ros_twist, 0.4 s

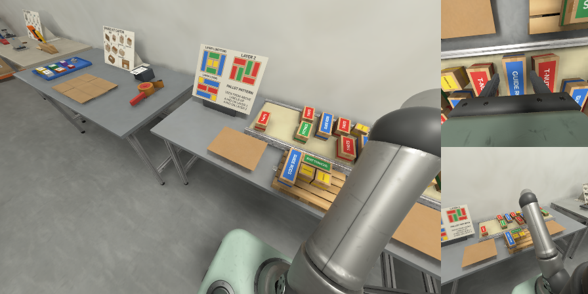R 617 -173 77, 0 0 -100, 1 100 0, 67. Base. Camera -2 188 549, 55 32 -78, 50 -86 0

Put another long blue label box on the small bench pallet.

twist: {linear: {x: 0.000, y: 0.000, z: -0.072}, angular: {x: -0.01, y: 0.02, z: 0.00}}
gripper: {position: 0.067}
cmd_vel: {linear: {x: 0.000, y: 0.000}, angular: {z: 0.000}}
